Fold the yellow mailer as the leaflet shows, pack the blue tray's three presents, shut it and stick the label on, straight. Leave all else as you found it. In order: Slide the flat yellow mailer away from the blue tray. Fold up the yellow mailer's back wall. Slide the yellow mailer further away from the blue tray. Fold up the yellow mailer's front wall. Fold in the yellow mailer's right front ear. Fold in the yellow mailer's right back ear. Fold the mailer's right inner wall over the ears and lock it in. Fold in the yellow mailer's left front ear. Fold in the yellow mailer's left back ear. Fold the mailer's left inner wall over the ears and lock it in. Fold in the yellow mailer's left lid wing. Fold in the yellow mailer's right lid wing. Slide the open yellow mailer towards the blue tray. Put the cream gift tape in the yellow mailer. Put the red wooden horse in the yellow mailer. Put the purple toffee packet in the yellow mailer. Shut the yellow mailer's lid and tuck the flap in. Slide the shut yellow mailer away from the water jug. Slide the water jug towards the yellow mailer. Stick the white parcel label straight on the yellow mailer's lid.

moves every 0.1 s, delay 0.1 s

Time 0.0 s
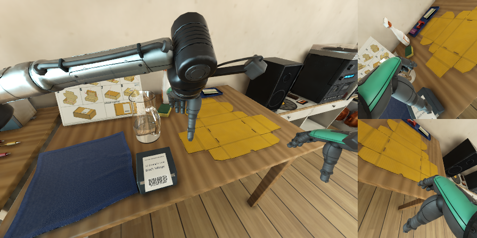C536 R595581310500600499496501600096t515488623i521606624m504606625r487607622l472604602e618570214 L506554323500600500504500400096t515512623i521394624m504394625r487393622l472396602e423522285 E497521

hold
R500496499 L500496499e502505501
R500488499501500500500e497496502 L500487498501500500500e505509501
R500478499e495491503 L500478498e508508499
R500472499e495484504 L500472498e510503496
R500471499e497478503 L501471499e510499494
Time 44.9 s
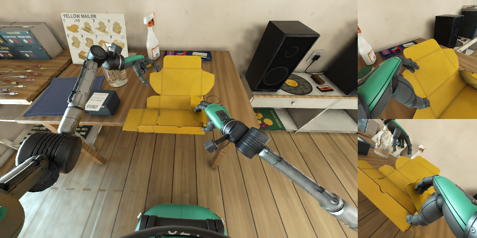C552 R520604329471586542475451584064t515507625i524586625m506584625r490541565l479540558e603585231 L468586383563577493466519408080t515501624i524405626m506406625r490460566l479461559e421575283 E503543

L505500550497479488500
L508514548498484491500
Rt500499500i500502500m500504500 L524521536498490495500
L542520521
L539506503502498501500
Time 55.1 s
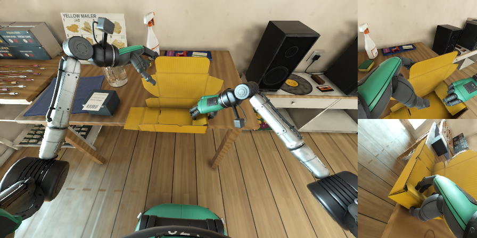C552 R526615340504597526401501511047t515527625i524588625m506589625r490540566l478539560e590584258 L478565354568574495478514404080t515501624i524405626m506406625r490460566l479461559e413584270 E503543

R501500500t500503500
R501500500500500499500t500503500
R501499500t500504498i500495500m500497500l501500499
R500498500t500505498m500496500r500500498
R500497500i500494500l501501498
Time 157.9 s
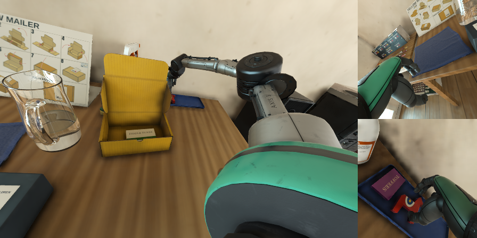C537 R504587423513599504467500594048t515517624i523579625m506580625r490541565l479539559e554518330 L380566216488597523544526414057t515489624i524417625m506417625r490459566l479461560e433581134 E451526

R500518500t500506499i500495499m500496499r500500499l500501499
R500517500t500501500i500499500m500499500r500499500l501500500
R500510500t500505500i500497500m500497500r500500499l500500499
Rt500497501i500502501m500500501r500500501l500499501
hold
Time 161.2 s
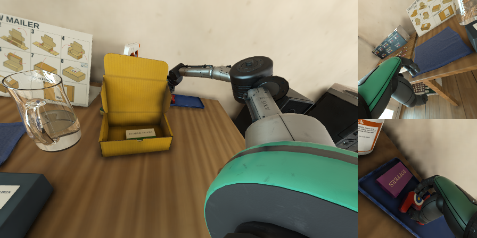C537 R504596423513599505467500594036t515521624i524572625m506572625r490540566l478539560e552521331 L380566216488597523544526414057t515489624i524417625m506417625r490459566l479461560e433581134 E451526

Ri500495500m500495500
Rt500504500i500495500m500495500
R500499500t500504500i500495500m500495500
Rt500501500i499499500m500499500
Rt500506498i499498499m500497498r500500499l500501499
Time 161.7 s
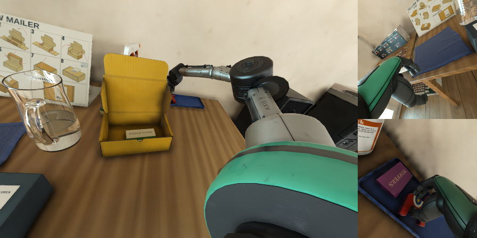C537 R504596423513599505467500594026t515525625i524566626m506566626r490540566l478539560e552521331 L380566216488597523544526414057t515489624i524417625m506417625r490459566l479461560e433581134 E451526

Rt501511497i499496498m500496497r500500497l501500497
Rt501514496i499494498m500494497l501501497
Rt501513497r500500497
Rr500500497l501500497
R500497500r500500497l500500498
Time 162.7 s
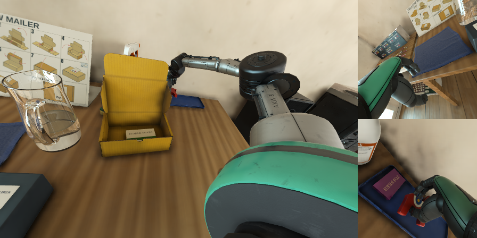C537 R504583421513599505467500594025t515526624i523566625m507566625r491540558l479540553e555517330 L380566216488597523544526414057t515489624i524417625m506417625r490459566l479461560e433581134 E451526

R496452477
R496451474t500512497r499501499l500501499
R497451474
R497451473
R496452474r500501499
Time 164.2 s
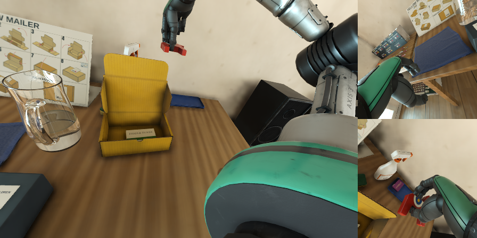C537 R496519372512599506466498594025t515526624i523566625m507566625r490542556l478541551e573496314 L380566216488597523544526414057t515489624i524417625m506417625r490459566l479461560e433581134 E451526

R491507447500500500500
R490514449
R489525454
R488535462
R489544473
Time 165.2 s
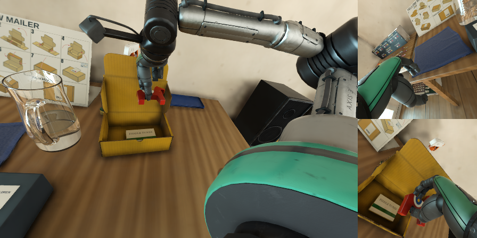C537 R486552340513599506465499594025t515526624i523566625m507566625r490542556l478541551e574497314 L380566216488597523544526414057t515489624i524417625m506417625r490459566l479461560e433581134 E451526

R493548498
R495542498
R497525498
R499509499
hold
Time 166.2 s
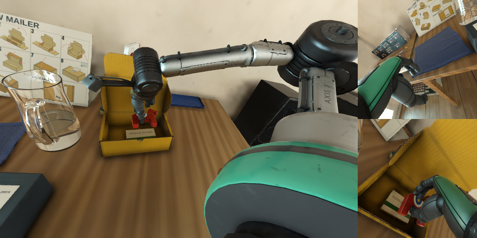C537 R483573339513599505465500594025t515526624i523566625m507566625r490542556l478541551e568499319 L380566216488597523544526414057t515489624i524417625m506417625r490459566l479461560e433581134 E451526

R501543500
R500536500
R500526499
R500519499
R500510499t502512497i500495499m499494498r500501499
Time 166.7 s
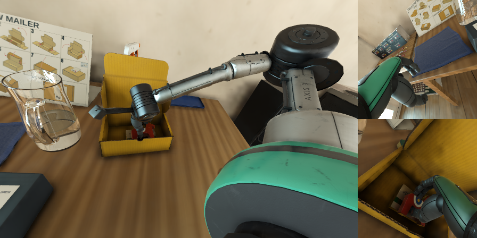C537 R483591338513599505465500594025t515526624i523566625m507566625r490542556l478541551e561502323 L380566216488597523544526414057t515489624i524417625m506417625r490459566l479461560e433581134 E451526

R500503500
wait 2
R500500500t501506499i500497500m500497500
R501496500t499500500i499500500m501500500
R501482500t500499500i500501500m500501500
R501466500t500499500i500502500m500502500
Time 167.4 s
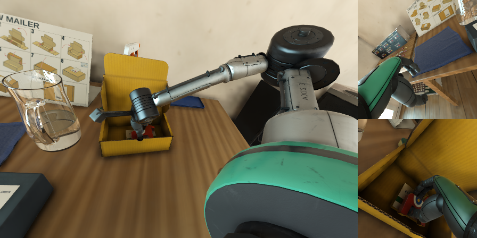C537 R483592339513599505465500594026t515525624i524566626m506566625r490543556l478541551e560503323 L380566216488597523544526414057t515489624i524417625m506417625r490459566l479461560e433581134 E451526

R500455500t500498500i500502500m499502500
R502453500501499500500t500498500i500503500m500503500
R506450502501494499500t500492500i500509500m500509500r500498504l500499502
R512446503502489497500t500487500i500514500m500514500l501498505
R518443505503484496500t500484500i500516500m500516500r500498507
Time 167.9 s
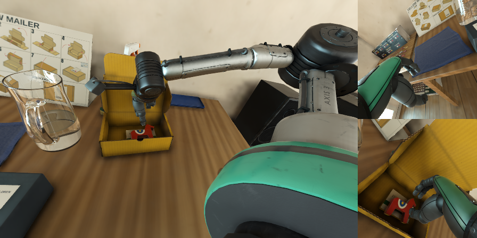C537 R484571339513599506462499593035t515521624i524571625m506571625r490542556l478541552e571500318 L380566216488597523544526414057t515489624i524417625m506417625r490459566l479461560e433581134 E451526

R521442506503481496500t500489500l500499502
R522442507503479496500r500500504l500500502
R523443508503478496500r500500502
R527448512504477495500r500500502
R532455519504477495500r500500502l500500502
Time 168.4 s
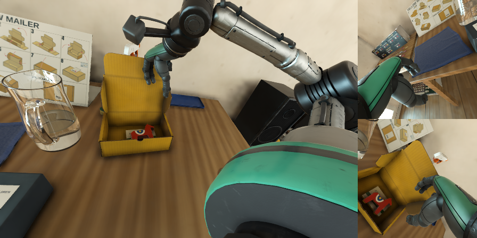C537 R494541342515598516434498575066t515506624i524587625m506587625r490541564l478539557e587513314 L380566216488597523544526414057t515489624i524417625m506417625r490459566l479461560e433581134 E451526

R538476529504479496500
R541499537503481497500e488578515
R539519542502483498500l501500501e482578509
R535528545502486498500
R524530546503487498500
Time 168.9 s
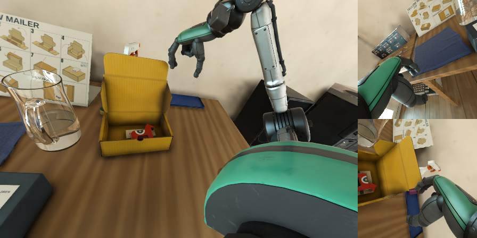C537 R513532358511596526411498546067t515506624i524587625m506587625r490541566l478539559e585546319 L380566216488597523544526414057t515489624i524417625m506417625r490459566l479461560e433581134 E451526

R512531548504487498500
R496530549504487499500
R483529547503488499500
R474526545503489500500
R470524543504490500500e491478512
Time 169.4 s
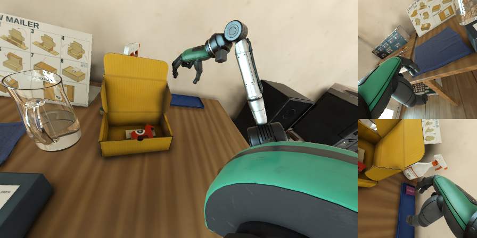C537 R515547382505595532403497523066t515506624i524587625m506587625r490541566l479539559e581555319 L380566216488597523544526414057t515489624i524417625m506417625r490459566l479461560e433581134 E451526

R470524543504491501500e478491515
R470524543504491502500e462506518
R468525543503491502500
R467524543503491501500
R467524542504491501500
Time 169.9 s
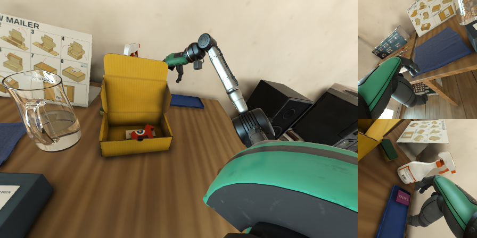C537 R499560403497593536400495505066t515506624i524587625m506587625r490541566l479539559e567553327 L380566216488597523544526414057t515489624i524417625m506417625r490459566l479461560e433581134 E451526

R469525540504491501500
R475530533503492500500
R483532524502495499500
R492523513502498499500
hold
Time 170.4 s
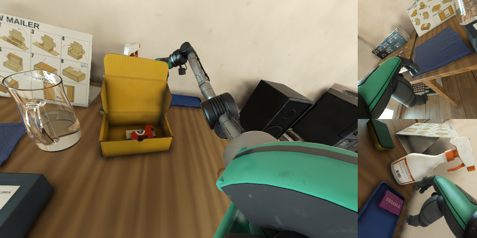C537 R484573421490592539401494489066t515506624i524587625m506587625r490541566l479539559e540548332 L380566216488597523544526414057t515489624i524417625m506417625r490459566l479461560e433581134 E451526

R502501502
hold
hold
hold
hold
R502514499499500500500
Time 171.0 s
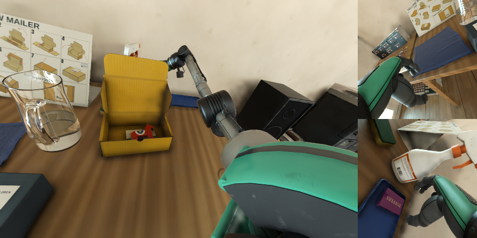C537 R484576423490591540401494489066t515506624i524587625m506587625r490541566l479539559e539547332 L380566216488597523544526414057t515489624i524417625m506417625r490459566l479461560e433581134 E451526

R502529498
R502536498499500500500
R502532499499500500500
R501526499
R500521499
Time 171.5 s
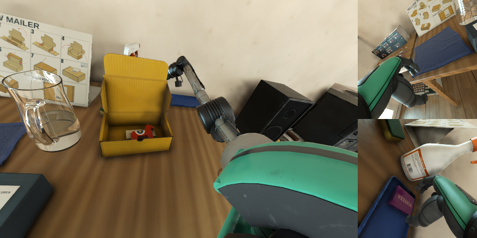C537 R485588422490592538401494489066t515506624i524587625m506587625r490541566l479539559e540553331 L380566216488597523544526414057t515489624i524417625m506417625r490459566l479461560e433581134 E451526

R500515500
R501509500
R502504500
R504502501
R506501501
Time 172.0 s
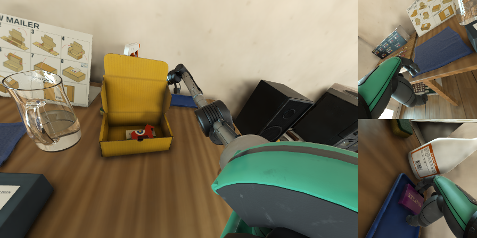C537 R485595422490592538401494489066t515506624i524587625m506587625r490541566l479539559e539555331 L380566216488597523544526414057t515489624i524417625m506417625r490459566l479461560e433581134 E451526

R506500501
hold
hold
hold
Rt500504500i500497500m500497500
R498501500500498500500i500498500m500498500
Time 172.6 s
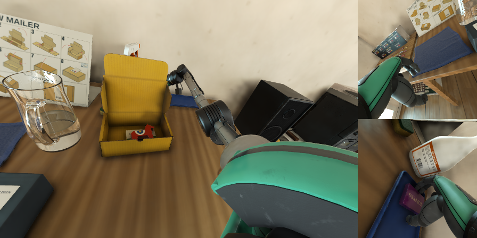C537 R487596422490592538401494489067t515506624i524587625m506587625r490541566l479539559e540555331 L380566216488597523544526414057t515489624i524417625m506417625r490459566l479461560e433581134 E451526

R496501501500497500500t501509500i499496500m500496499r500500498l500500498
R496502500t500501500i500499500m500499500r500499500l500500499
R498503500500499500500t500499500i500499500l500500501
R500505500r500500501
R501499500l500500501
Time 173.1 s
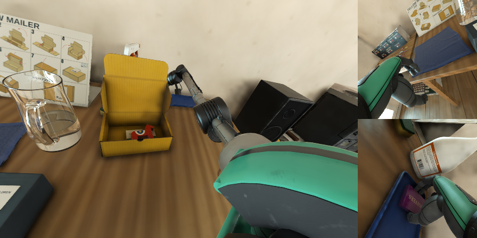C537 R486597422489592538401494486058t515511624i524584625m506584625r490540566l479539559e537552331 L380566216488597523544526414057t515489624i524417625m506417625r490459566l479461560e433581134 E451526

R501499500t501498500
hold
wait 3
R500499500
hold
R500498500
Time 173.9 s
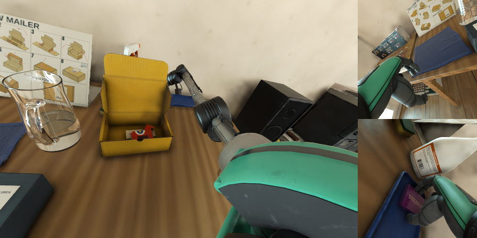C537 R486596422489592538401494486060t515509624i524584625m506584625r490540566l479539560e537552331 L380566216488597523544526414057t515489624i524417625m506417625r490459566l479461560e433581134 E451526

hold
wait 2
R500501500500500499500t500506500i500495500m500495500
R501502499500500498500
Ri500495500m500495500
R501498500t500499500i500495500m500501500
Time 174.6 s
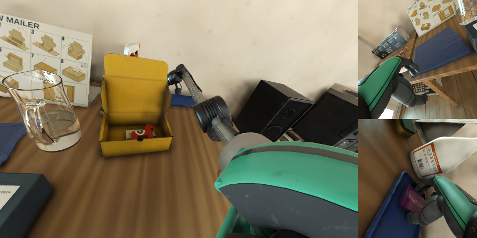C537 R486596422490592538401495486053t515513624i524581625m506581625r490540566l479539560e537552331 L380566216488597523544526414057t515489624i524417625m506417625r490459566l479461560e433581134 E451526

R501485500t500503500i500499500m500498500
R502471499t500509499i500498499m500496499r500500498l500500498
R513463494500500501500t501515498i499496499m500493498r500500497l501500497
R526463487500500502500t501513499i499493499m500495499
R541469480499499503500i499490499m500495499r500500497l501501497
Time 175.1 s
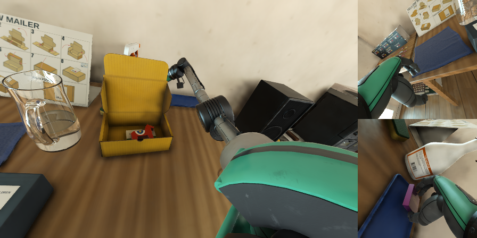C537 R488587421490592538401495486048t515516624i524581625m506577625r490540564l479539558e541552332 L380566216488597523544526414057t515489624i524417625m506417625r490459566l479461560e433581134 E451526

R550475476499498503500t501510499i499488499m500497500r500500497
R554478474498498504500t501511499l500500498
R554479473498498504500i499488499m500498500r500500497l500500498
R554478473498498504500
R554478473498498503500t502512498r500501497l500501498
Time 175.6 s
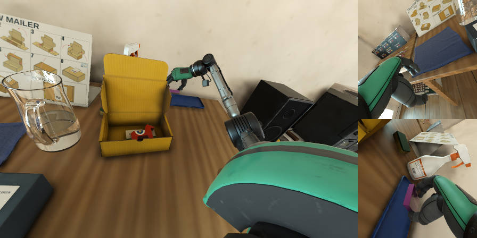C537 R511574410484592536402489484045t514517624i524581625m506572624r491540560l479540554e568557325 L380566216488597523544526414057t515489624i524417625m506417625r490459566l479461560e433581134 E451526

R553478473498498503500
R552478472498498503500
R546476467r499501498l500501498
R535473461499499499500
R513472454499499495500
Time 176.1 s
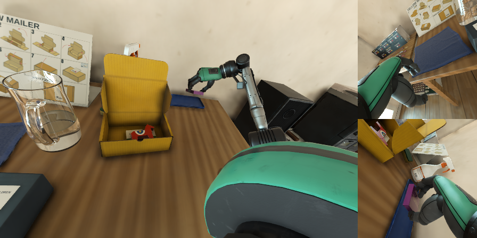C537 R537562395478591534403484481044t514517624i525581625m506571624r490541557l479541552e584560315 L380566216488597523544526414057t515489624i524417625m506417625r490459566l479461560e433581134 E451526

R491472451500499492500t503512499i498488499r500502499
R474475451501499490500
R464477453501499489500
R460478455501499488500
R459478455502499489500
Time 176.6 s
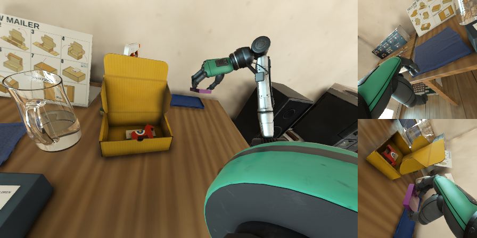C537 R533549371490593536402498480044t515517625i524581626m506571624r490543556l478542551e586564312 L380566216488597523544526414057t515489624i524417625m506417625r490459566l479461560e433581134 E451526

R458478455502500489500
R458479455502500490500
R457483456501499491500
R457491459501499494500
R459508469500499499500
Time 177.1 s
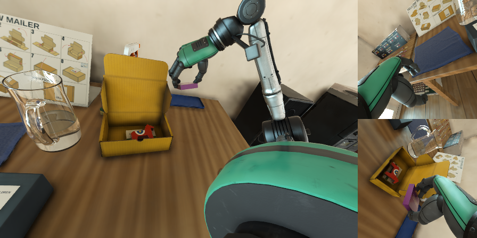C537 R512539349509591540404518479044t516517625i524581626m506571624r490543556l478542551e588544317 L380566216488597523544526414057t515489624i524417625m506417625r490459566l479461560e433581134 E451526

R462525479499499505500
R468538490498498510500
R474544498498498512500e501538496
R476546501498499513500e502544492
R478546501498499513500e502543488
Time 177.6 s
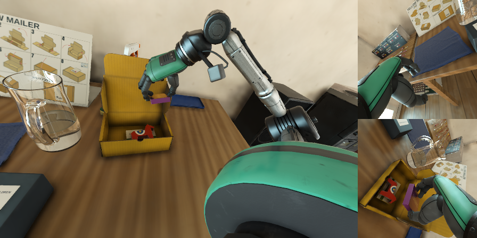C537 R494552339502592539403511477044t516517625i524581626m506571624r490543556l478542551e588543317 L380566216488597523544526414057t515489624i524417625m506417625r490459566l479461560e433581134 E451526

R482545501499499511500
R488542501499499508500
R494526501
R498510500
hold
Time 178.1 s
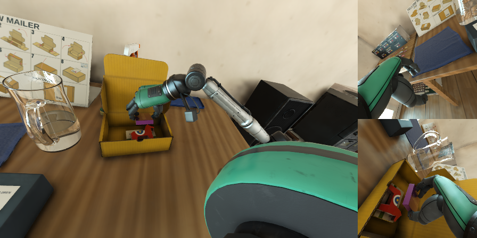C537 R485573340487592537403496476044t516517625i524581626m506571624r490543556l478542551e589560311 L380566216488597523544526414057t515489624i524417625m506417625r490459566l479461560e433582134 E451526

hold
R502513498
R504527497
R503532497
R501527498
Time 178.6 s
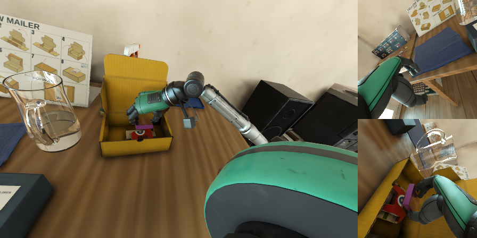C537 R486579339487592537403496476044t516517625i524581626m506571624r490543556l478542551e590564308 L380566216488597523544526414057t515489624i524417625m506417625r490459566l479461560e433582134 E451526

R500521499
R500516500
R501510500
Rt500514498m501502502
hold
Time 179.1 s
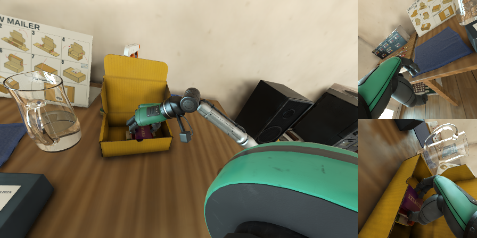C537 R486588339486592537403495476045t517515625i524580626m505570622r490543556l478542551e591569304 L380566216488597523544526414057t515489624i524417625m506417625r490459566l479461560e433582134 E451526

R500505502
R500504502
R500500503
R500496504
R498495507
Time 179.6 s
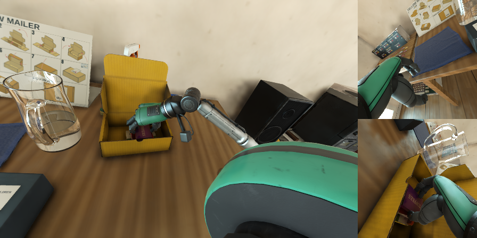C537 R486587339486592537403495476044t515516625i524580626m506570623r490543556l478542551e591569304 L380566216488597523544526414057t515489624i524417625m506417625r490459566l479461560e433582134 E451526

R497496510
R497499511
R497501510
R498504506
R499504503
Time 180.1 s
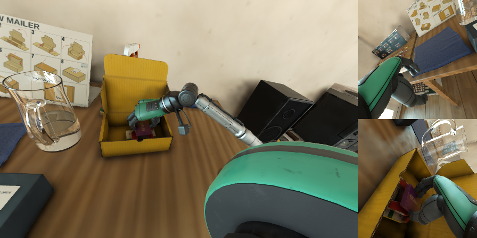C537 R485586343487592537403496476044t514516625i524580626m506571624r490543556l478542551e589566308 L380566216488597523544526414057t515489624i524417625m506417625r490459566l479461560e433582134 E451526

R500503500
hold
hold
hold
R501499499
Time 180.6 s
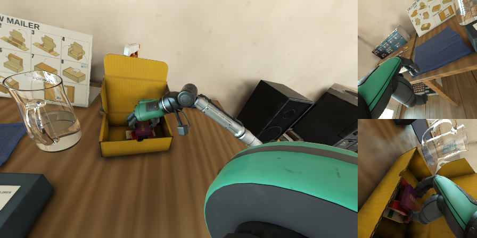C537 R484587344487592537403496476044t514516625i524580626m506571623r490543556l478542551e589566308 L380566216488597523544526414057t515489624i524417625m506417625r490459566l479461560e433582134 E451526

R502496497t503513498
R502495493
R503498491
R503502493
R501506496
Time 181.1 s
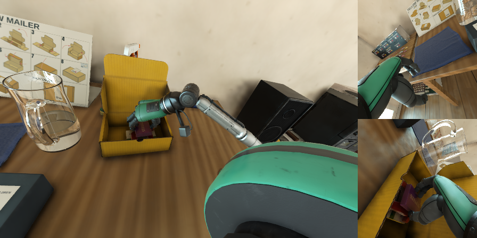C537 R486586341487592537403496476044t515517625i524580626m506571624r490543556l478542551e590567307 L380566216488597523544526414057t515489624i524417625m506417625r490459566l479461560e433582134 E451526

R500505498
hold
hold
hold
Lt505498501i500497500m500499500
Lt531482499i501484498m500488502r500501507l500500501
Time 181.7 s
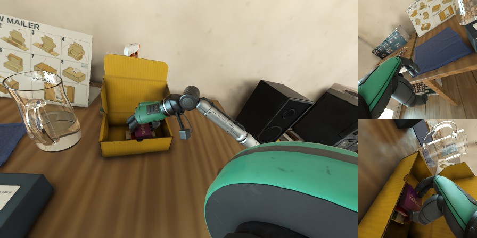C537 R486587340486592537403495476044t515516625i524580626m506571623r490543556l478542551e590568305 L380566216488597523544526414057t515489624i524416625m506417625r490459566l479461560e433582134 E451526

Lt551458486i502460488m500463499r498493532l499500516
Lt548437468i502454481m499444486r494453553l493478540
Rt503513498 Lt517430456i502461476m498447476r490409532l483435536
Lt489445462r493411502l482421508
Lt481470480i500491491m499487489r500447482l487446488
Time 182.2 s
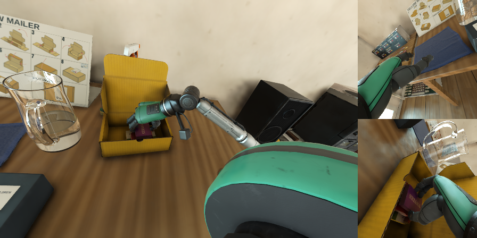C537 R486587340486592537403495476044t515516625i524580626m506571623r490543556l478542551e590568305 L380566216488597523544526414042t574415586i527363604m505355609r482392620l467418606e433582134 E451526

Lt488490494i500496496m500496496l498480488
Lt494497499m500498498r501491491l500493493
R500502500t501507499i499494499m500501501 L507498509501504500500i500499499l500495495
R500500500t499500500i500499500m500499500 L519495526502511500500l500496496
R500496500t500499500i500501500m500501500 L528492539503516500500r500498498
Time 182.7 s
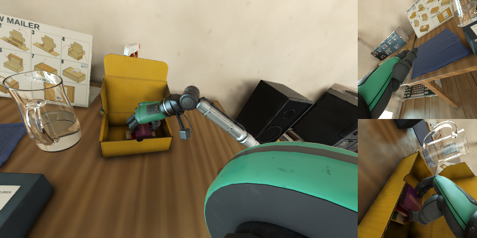C537 R486587340486592537403495476045t515516624i524580626m506571623r490543556l478542551e590568306 L382566218489596524541527413029t555396575i527357597m504347602r482356599l460379586e432581134 E451526

R500492500t500499500i500502500m500502500 L531491544504518499500l500499499
R501484500t501498500i500502500m500503500 L532492543504518499500
R502476500t500497500i500503500m500504500 L531492543505517500500
R507468500499500499500t500492500i500507500m500511501r500498504l500499503 L531491543506515500500
R515462500498500497500t500494500i500505500m500511502 L531490544507514500500
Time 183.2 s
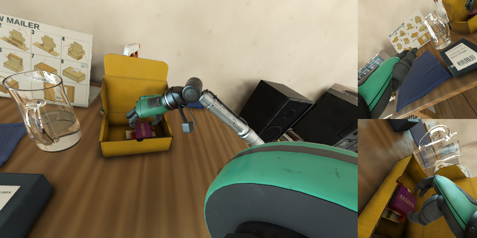C537 R486579340487592537403496476052t515512625i524584626m506575623r490543556l478542551e590566308 L398562241498595532513532406029t555396575i527357597m505347602r482355597l460377585e421575138 E451526

R525458500496500496500i500501500m500509502r500498507l501498506 L530490544508512501500
R532458500495500495500l500499503 L530489544509511501500
R537460501494500494500 L530489545511509501500
R538461504493499493500m500501500r500500502l500500502 L529488545512507501500
R538463511493499492500r500500502 L529488545512506502500
